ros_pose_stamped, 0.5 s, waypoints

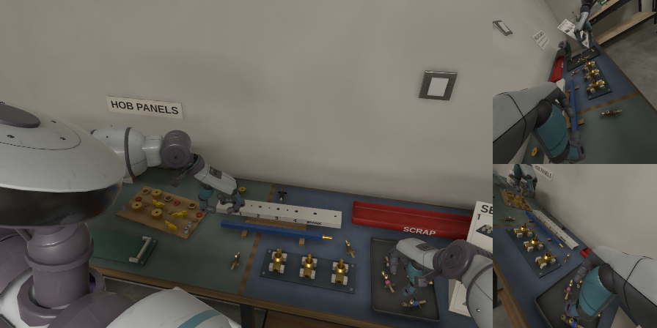R 689 -323 98, 3 12 -99, 70 70 11, 28, tips 21 24 153, 22 91 155, 9 54 93. L 618 198 124, 0 2 -100, -58 82 2, 18, tips 24 -29 134, 26 -82 135, 8 -54 93. Base. Camera -62 -386 954, 66 47 -59, 56 -83 -3
right_pose: {position: {x: 0.6888, y: -0.3230, z: 0.0976}, orientation: {x: -0.379, y: -0.923, z: -0.062, w: 0.010}}
right_gripper: {position: 0.0280}
right_thumb: {thumb_x: 0.0211, thumb_y: 0.0245, thumb_z: 0.1534}
right_index: {index_x: 0.0217, index_y: 0.0915, index_z: 0.1546}
right_middle: {middle_x: 0.0088, middle_y: 0.0544, middle_z: 0.0927}
left_pose: {position: {x: 0.6179, y: 0.1976, z: 0.1241}, orientation: {x: -0.302, y: 0.953, z: 0.010, w: 0.004}}
left_gripper: {position: 0.0184}
left_thumb: {thumb_x: 0.0241, thumb_y: -0.0292, thumb_z: 0.1335}
left_index: {index_x: 0.0261, index_y: -0.0816, index_z: 0.1355}
left_middle: {middle_x: 0.0084, middle_y: -0.0543, middle_z: 0.0927}
base: {forward: 0.0000, left: 0.0000, turn_left: 0.000}

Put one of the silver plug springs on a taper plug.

right_pose: {position: {x: 0.6888, y: -0.3232, z: 0.0979}, orientation: {x: -0.379, y: -0.923, z: -0.061, w: 0.010}}
right_gripper: {position: 0.0275}
right_thumb: {thumb_x: 0.0212, thumb_y: 0.0253, thumb_z: 0.1530}
right_index: {index_x: 0.0216, index_y: 0.0908, index_z: 0.1546}
right_middle: {middle_x: 0.0088, middle_y: 0.0546, middle_z: 0.0928}
left_pose: {position: {x: 0.6004, y: 0.3168, z: 0.0983}, orientation: {x: -0.104, y: 0.995, z: 0.003, w: 0.000}}
left_gripper: {position: 0.0140}
left_thumb: {thumb_x: 0.0240, thumb_y: -0.0325, thumb_z: 0.1326}
left_index: {index_x: 0.0257, index_y: -0.0796, index_z: 0.1345}
left_middle: {middle_x: 0.0084, middle_y: -0.0544, middle_z: 0.0927}
base: {forward: 0.0000, left: 0.0001, turn_left: 0.000}
